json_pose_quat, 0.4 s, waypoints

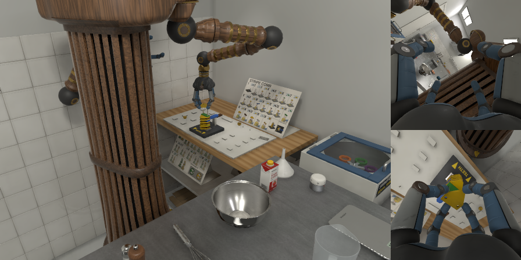R 444 -141 1056, 0 1 -100, 37 93 1, 54, tips 0 -37 179, 36 0 179, 0 36 179, -35 0 179. L 258 93 1388, -25 -92 30, 38 19 90, 138, tips 0 79 179, 78 0 179, 0 -79 179, -78 0 179. Base. Camera -1034 -995 1714, 76 48 -44, 52 -85 -2
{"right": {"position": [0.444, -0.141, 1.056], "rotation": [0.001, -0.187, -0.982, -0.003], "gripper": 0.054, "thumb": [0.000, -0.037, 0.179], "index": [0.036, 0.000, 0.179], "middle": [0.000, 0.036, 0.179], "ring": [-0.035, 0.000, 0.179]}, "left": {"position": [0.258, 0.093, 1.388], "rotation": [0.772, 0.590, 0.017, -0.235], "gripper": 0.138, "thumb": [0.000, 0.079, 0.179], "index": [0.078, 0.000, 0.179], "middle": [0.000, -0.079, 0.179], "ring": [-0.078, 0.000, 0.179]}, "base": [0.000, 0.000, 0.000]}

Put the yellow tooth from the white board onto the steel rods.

{"right": {"position": [0.444, -0.141, 1.052], "rotation": [0.001, -0.188, -0.982, -0.003], "gripper": 0.039, "thumb": [0.000, -0.033, 0.178], "index": [0.031, 0.000, 0.177], "middle": [0.000, 0.030, 0.177], "ring": [-0.030, 0.000, 0.177]}, "left": {"position": [0.258, 0.094, 1.388], "rotation": [0.772, 0.591, 0.017, -0.235], "gripper": 0.137, "index": [0.079, 0.000, 0.179], "ring": [-0.079, 0.000, 0.179]}, "base": [0.000, 0.000, 0.001]}
